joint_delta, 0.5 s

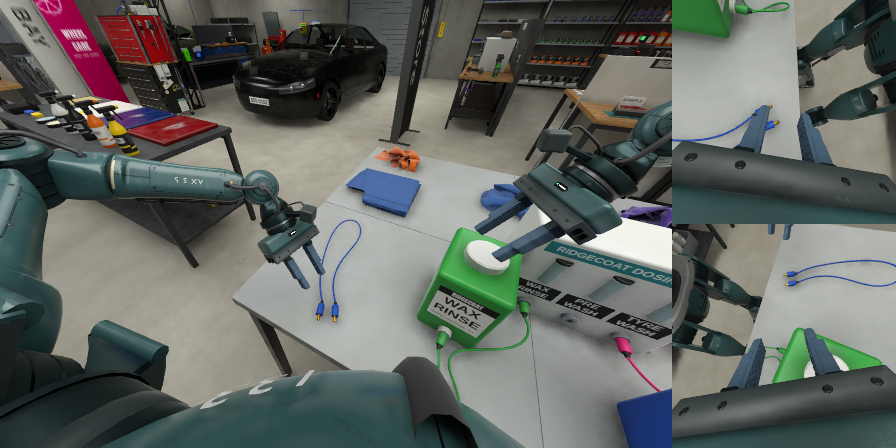R joints 97 52 -87 100 -53 79 -60, 429 -136 325, -18 55 -81, 95 30 -1, 50. L joints 99 61 -116 114 -56 58 -76, 360 163 184, -22 -54 -81, -92 39 -1, 36. Torso joints 471. Base. Head 18 42. Camera 109 26 586, 71 23 -67, 31 -95 0

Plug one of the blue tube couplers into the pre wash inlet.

R500503500502500499499500 L501499500502499499503500 B509550563
